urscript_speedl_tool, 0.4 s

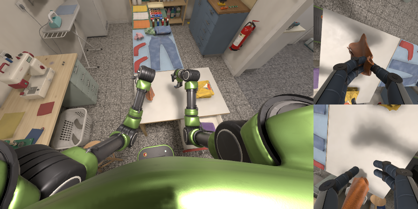R 145 672 534, -10 97 22, 50 24 -83, 33, tips 0 -24 144, 12 26 146, -12 25 146. L -83 615 504, -4 97 24, -32 -24 92, 0, tips 0 11 146, 12 -7 147, -12 -6 147. Base. Head -9 63. Camera 1743, 0 89 45, 100 0 0

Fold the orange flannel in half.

speedl(in_tool([0.062, 0.053, -0.006, 0.01, 0.03, 0.02]), a=5) # right
rq_move(183) # right
set_thumb([0.000, 0.003, 0.002]) # right
set_index([0.000, -0.008, 0.000]) # right
set_middle([0.000, -0.003, 0.000]) # right
speedl(in_tool([-0.096, 0.029, 0.007, 0.00, 0.04, -0.01]), a=5) # left
rq_move(255) # left
set_thumb([0.000, 0.000, 0.000]) # left
set_index([0.000, 0.000, 0.000]) # left
set_middle([0.000, 0.000, 0.000]) # left
set_base([0.000, 0.000, 0.000])
set_head([0.00, 0.00])
